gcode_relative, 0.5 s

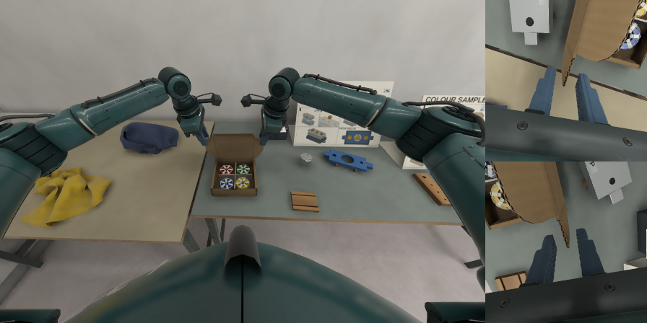R 567 -73 182, 22 15 -97, 98 -1 22, 26. L 566 133 183, 20 -16 -97, -98 -2 -20, 26. Base. Head 0 46. Camera 110 0 536, 70 0 -72, 0 -100 0

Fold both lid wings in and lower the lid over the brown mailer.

T1 G91 G1 X1.7 Y1.7 Z-11.2
T2 G91 G1 X2.9 Y-1.3 Z-11.3
